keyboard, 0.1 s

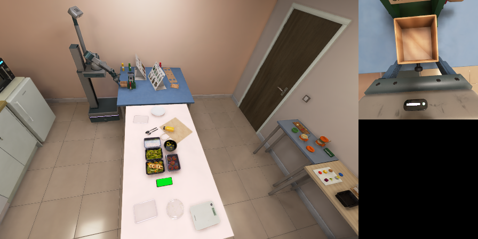R -729 1382 1971, 39 92 8, 21 -1 -98, 93. Base. Camera 1430, 9 72 69, 99 -13 0

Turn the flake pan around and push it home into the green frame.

> d2 x10
